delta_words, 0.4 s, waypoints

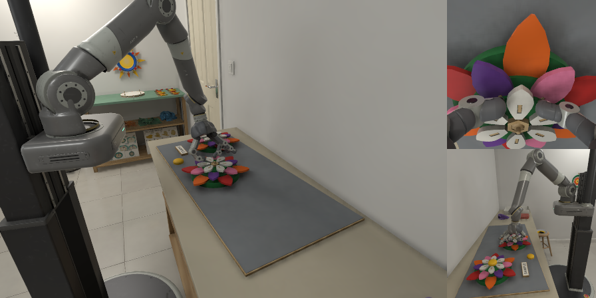R -79 493 1041, 18 96 -23, 86 -4 51, 34, tips 0 -30 158, 30 116 165, 0 27 160, -30 117 164. Base. Camera 563, -1 39 92, 100 3 0

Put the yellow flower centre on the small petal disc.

R up 5 open 2t500500500i500508494m500501500r500508494 B500500500
